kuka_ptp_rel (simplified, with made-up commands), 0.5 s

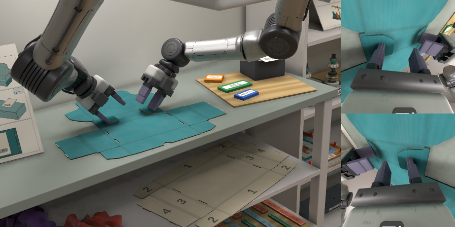R joints 23 13 -40 71 61 -62 23, 490 -36 35, 4 64 -77, -5 -76 -64, 39. L joints 32 22 -56 68 79 -58 16, 498 79 40, -4 -64 -77, -5 -77 64, 58. Torso joints 566. Base. Camera -766 697 603, 77 -50 -39, -56 -83 -5

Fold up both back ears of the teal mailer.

R: PTP_REL {A1 -0.27, A2 6.52, A3 -1.60, A4 13.27, A5 -6.67, A6 -8.73, A7 12.19}
R: GRIP(39.5)
L: PTP_REL {A1 1.80, A2 7.54, A3 -2.47, A4 12.67, A5 -7.60, A6 -5.14, A7 12.87}
L: GRIP(39.7)
